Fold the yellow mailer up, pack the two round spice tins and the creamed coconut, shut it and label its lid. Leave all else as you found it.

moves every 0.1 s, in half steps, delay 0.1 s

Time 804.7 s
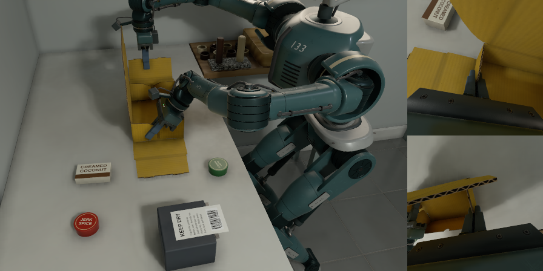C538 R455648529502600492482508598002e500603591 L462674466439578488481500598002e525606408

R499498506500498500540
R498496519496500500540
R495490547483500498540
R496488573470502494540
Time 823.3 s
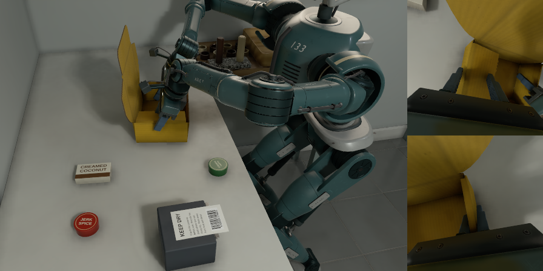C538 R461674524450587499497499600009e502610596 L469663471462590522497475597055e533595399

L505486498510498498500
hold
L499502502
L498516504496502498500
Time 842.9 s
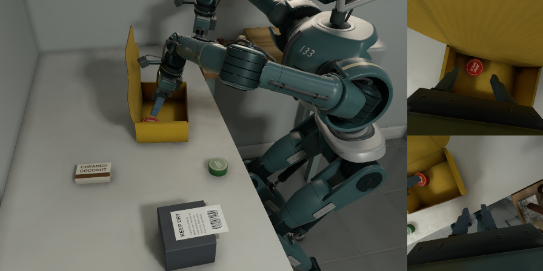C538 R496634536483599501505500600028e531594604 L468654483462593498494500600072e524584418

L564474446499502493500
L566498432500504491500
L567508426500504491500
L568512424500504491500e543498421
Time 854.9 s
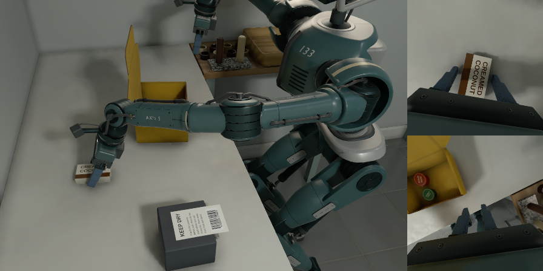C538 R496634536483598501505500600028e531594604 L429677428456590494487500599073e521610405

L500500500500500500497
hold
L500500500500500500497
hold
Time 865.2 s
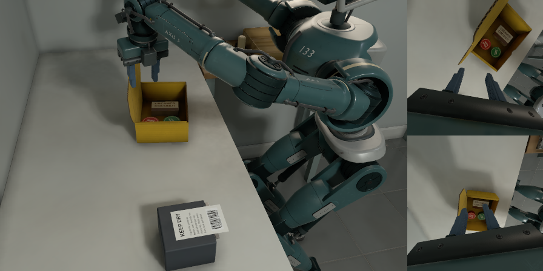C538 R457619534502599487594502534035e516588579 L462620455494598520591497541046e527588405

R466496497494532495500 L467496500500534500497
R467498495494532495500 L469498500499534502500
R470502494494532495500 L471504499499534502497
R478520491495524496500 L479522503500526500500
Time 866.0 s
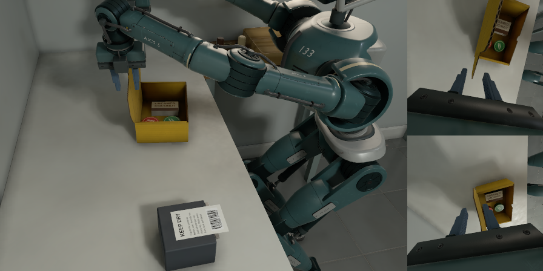C538 R447624532504598480600497503035e511590572 L453625456501598521600497509037e521591419

R500500500
R500504500 L500504500
R504518495 L500518504500498500497
R508534493 L501534512500498500497
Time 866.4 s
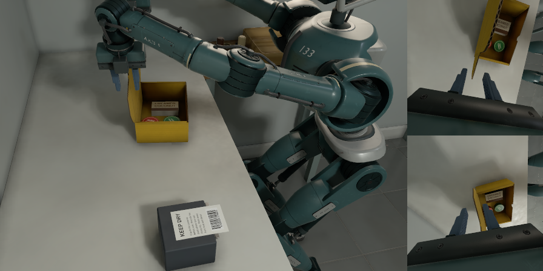C538 R448626532503598480600497503035e511591573 L453627456501598521600497509034e521592419

R507542490 L502542514500498500500
R507540490498498499500 L500538513500496500500
R505524494 L501524507
hold
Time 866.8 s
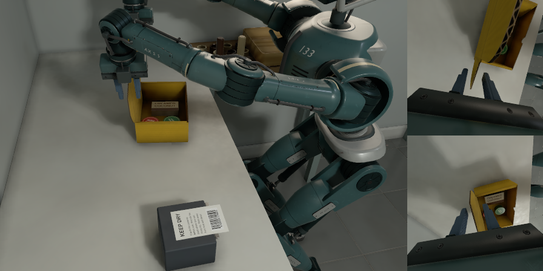C538 R449633530504598479600497503035e511595576 L454635459501598521599496511034e520595416

hold
hold
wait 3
L500498500
hold
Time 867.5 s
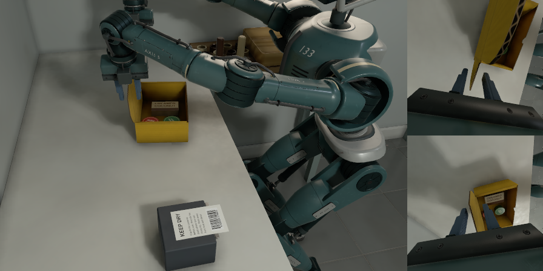C538 R449633530504598479600497504035e511595576 L454635459501598521599497511034e520595416

hold
hold
R500500500500500500465 L500500500500500500466
hold
hold
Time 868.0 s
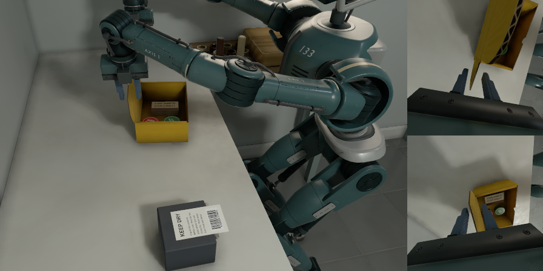C538 R449633530504598479600497504022e511595576 L454634459501598521599497511023e520595416

hold
hold
hold
hold
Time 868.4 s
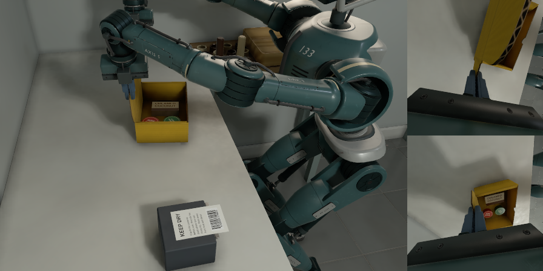C538 R449633530504598479600497503002e511595576 L454634459501598521599497511002e520595416

hold
R503500499500508500500 L502500501500492500500
R509500500502524501500 L507500503500476500500
R512500499502536501500 L512500503499466502500
R512500497502538501500 L513500504500462500500e511488472
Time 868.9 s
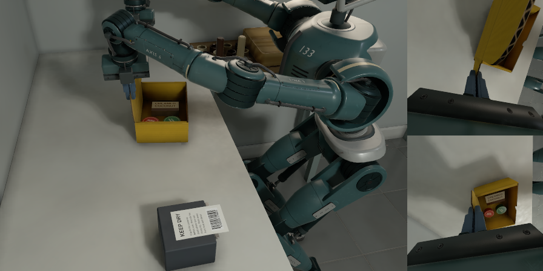C538 R450633530501598479600497491002e513594579 L455634459498598520597497523002e521595412

R512502497502538501500 L513500506500462500500e510486478
R513502495501538503500 L512500508499462502500e512488479
R514502494501538503500 L514500509499464502500
R514502494499538502500e515486516 L514500509501464503500
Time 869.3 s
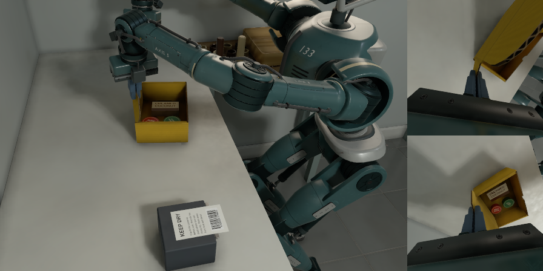C538 R453633529493598481593499463002e516593584 L457634460490598518587500550002e524592407

R515502492499538502500 L513502511501462503500
R515502492501538503500 L513502511501462503500
R513502491501536503500 L512502512501464503500
R513504491498536504500 L512502512501464503500
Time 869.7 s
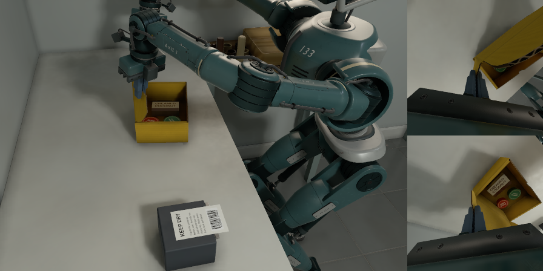C538 R456633528485597483578501438002e519590587 L460635461483597514569502572002e526590404

R514504489498536504500 L511502514503464504500e504486500
R512504488498536504500 L511502514503464504500e505482503
R512504488498536504500 L510502516503464504500e504484506
R512504488498536504500 L510502516503464504500e503486508
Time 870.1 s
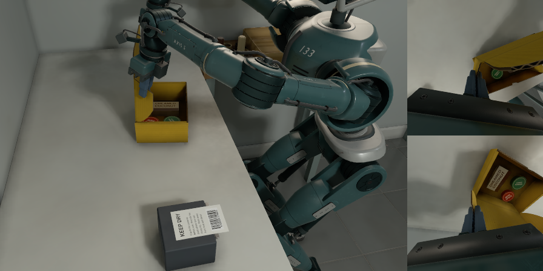C538 R459633526477597488557503418002e521588589 L462635463475597509546503589002e528586403

R512506488497536505500 L510504516505466504500e504486506
R513506486497536507500 L512506517504466506500
R513508486496534509500 L512506517505466509500
R513510486495534511500 L512508517506468512500
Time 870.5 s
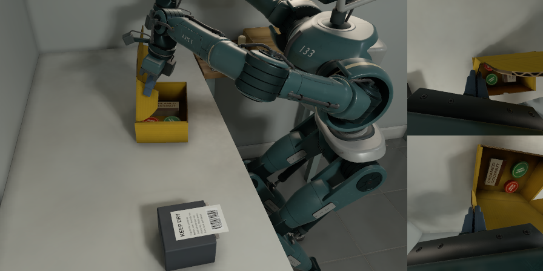C538 R461634524469595493531503405002e522586589 L465635465468595503519503598002e529583404

R515510487494534513500 L514508518506470512500
R515512487494532513500 L514510518506470514500
R517514488492528516500 L516512517507472517500
R521518488492524521500 L519516516507478521500
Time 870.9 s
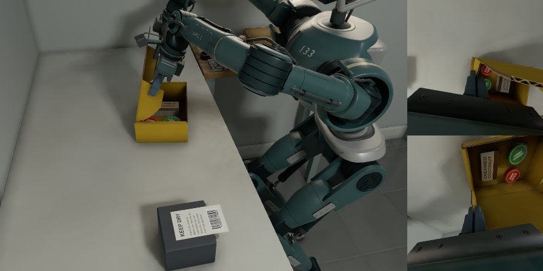C538 R464636522457590498505500400002e523584590 L468637468457590497493500600002e530580405

R524522492492518525500 L522520515505484527500
R525526494495510529500e507498508 L523524511503490530500e506486505
R525530494497504530500 L524526510500496531500e503488508
R526530497497500530500 L522528509498500532500e497496512
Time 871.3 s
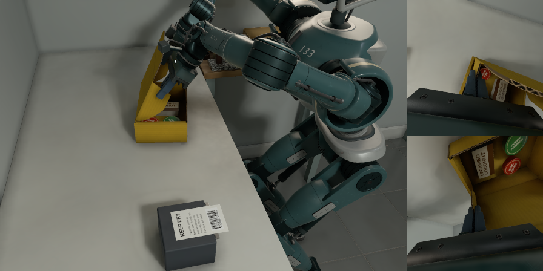C538 R469639521436577500493494400002e525584592 L472641469437577493482494598002e532577405

R525534499498496532500 L521530508497504534500
R523536498500494531500 L520532505495504533500
R518528495500494522500 L513526504495504524500
R509516495500496509500 L506514505497504510500
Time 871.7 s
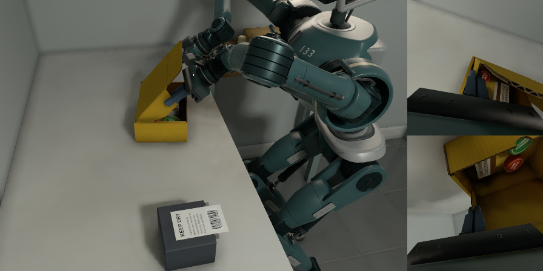C538 R474645522418557499495492400002e522590592 L477647469419557492484491598002e529579408

hold
L499502506
hold
R504504495500496496534
hold
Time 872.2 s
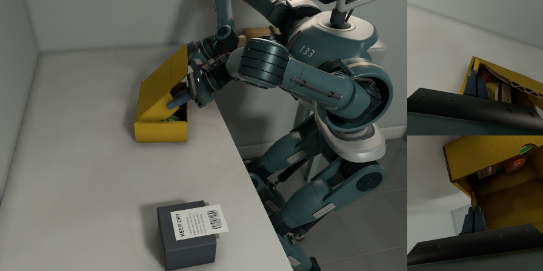C538 R474646522416555499495491400002e522590592 L478648469417555493485491598002e529580408

R519490498
R545468504e518476509
R549464508496498494500
R530480508485496484500
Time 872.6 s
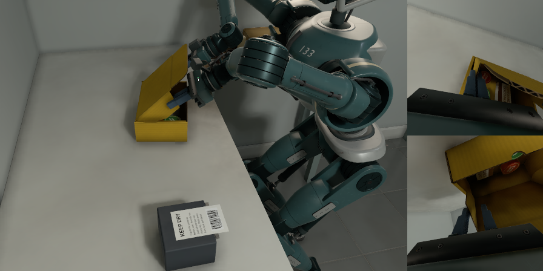C538 R482641522418557497497490401036e526587595 L478647470417556493486491599002e529580409

R511496505477492478500
R504498506474490476500
R503498508474490476500
R503498508475492474500
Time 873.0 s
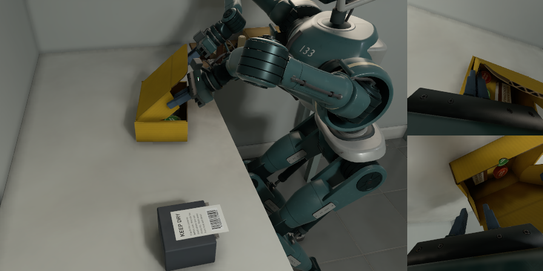C538 R484641523428567482500474403036e536593607 L478648470417556493486491599002e529580408

R501498507475492474500
R501498507474492476500
R502498510474492476500
R502496510476490477500
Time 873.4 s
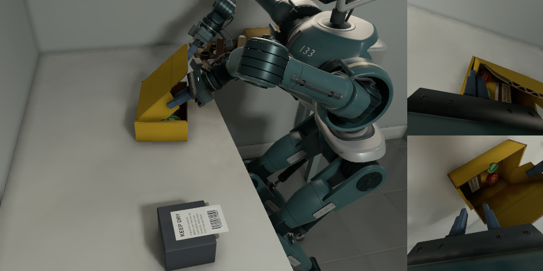C538 R485640525443574464500456410036e545599615 L478648470417556493486491599002e529580408

R502496510476490477500
R502496510475492474500
R501494507475492474500
R501494507474492476500
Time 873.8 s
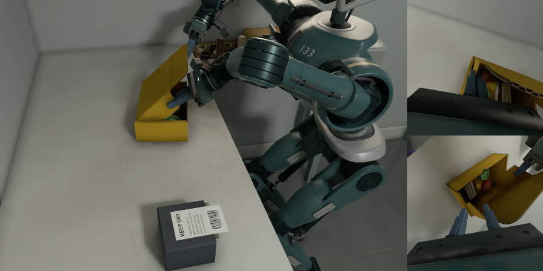C538 R485639527460574446496439421036e550604618 L478648470417556493486491599002e529580408

R502494505474490476500
R498494504474490476500
R497494501476492475500
R500494500476492475500
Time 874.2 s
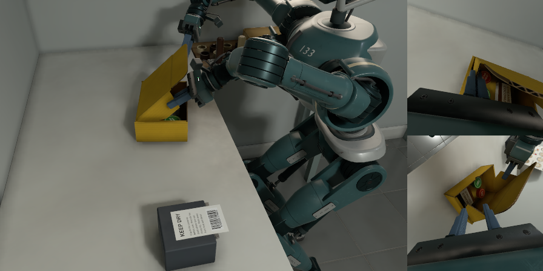C538 R485638528477567429489426434036e551607619 L478648470417556493486491599002e529580409

R499492497474490476500e489500495
R496492498475490474500
R496490498475492474500
R497492496474492476500
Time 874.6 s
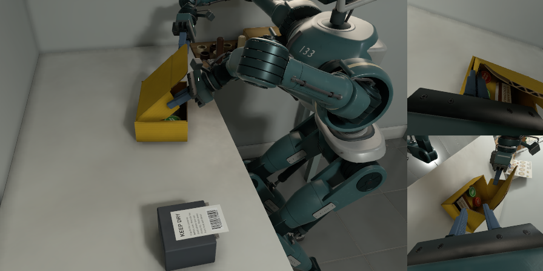C538 R485636528495555416478418448036e548607618 L478648470417556493486491599002e529580408

R495490496474492476500
R495490496475490474500
R495490497474490476500
R493488497474492476500
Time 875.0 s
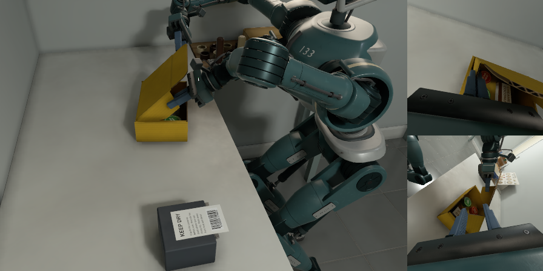C538 R484634527510536407466414463036e543610615 L478648470417556493486491599002e529580408

R493488497475492474500
R492488498476492475500
R494488499476490477500
R494490499474490476500
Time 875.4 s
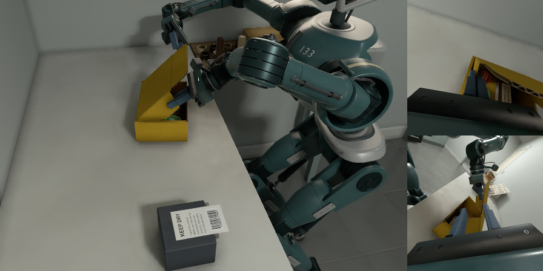C538 R482631527520515403452415477036e537613612 L478648470417556493486491599002e529580408

R495490497474492476500
R495488497474492476500
R495488497475492474500e474516481
R495490497475490474500e476516480
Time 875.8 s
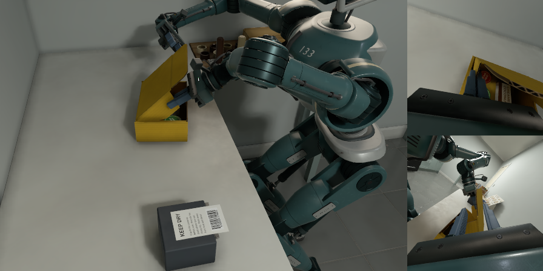C538 R481628527528491404438422490036e532617608 L478648470417556493486491599002e529579409

R496488489478492481500e483514485
R500488478486496487500 Le504502502
R506484465493498492500
R511484459
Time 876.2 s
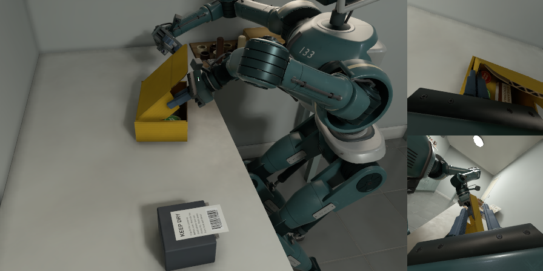C538 R481625523530474408429430497036e528619605 L478648470417556493486491599002e529579409

R512492466
R506494483
hold
hold
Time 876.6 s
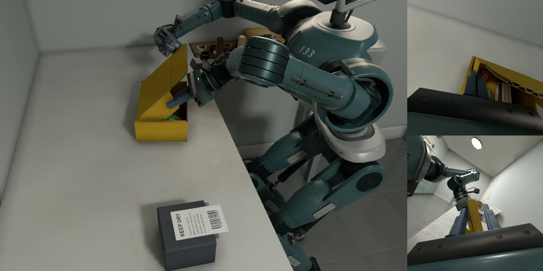C538 R483623517530473408428430497036e528618605 L478647470417556493486491599002e529579409

hold
hold
hold
R497502501
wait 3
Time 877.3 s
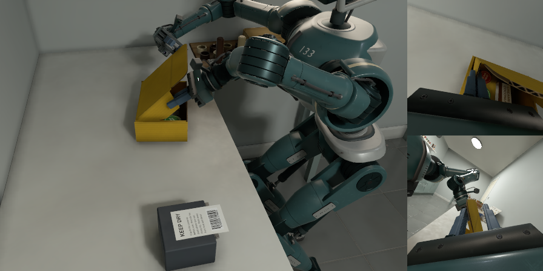C538 R483624517530473408428430497036e528619605 L478647470417556493486491599002e529579409

R504500506500500500464 L498502499500500500524
R507502512 L503500499
R508504515 L528480498
R506504514500500504500 L554458495499500497500
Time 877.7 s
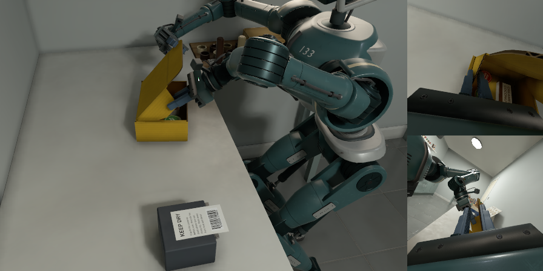C538 R484624519530473408428430497014e529619606 L480646470417556493486491599021e530578408

R511508510500500518500 L545456480495508487500
R512512503499500530500 L525468466493518477500e555474431
R511514501499500535500 L509474458491522473500
R511516501500500538500 L500474458491524473500
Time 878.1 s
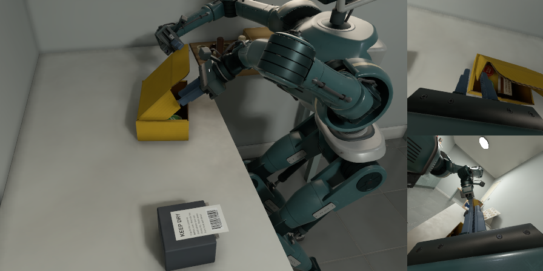C538 R486626521534478408443418498002e530619607 L487638464426567499496497600026e541573396

R509518500500500538500 L492474471490524475500
R509518500500500538500 L485478486484524477500
R509520500499500539500 L479482499481526480500
R509520500499500539500 L472484507480526481500
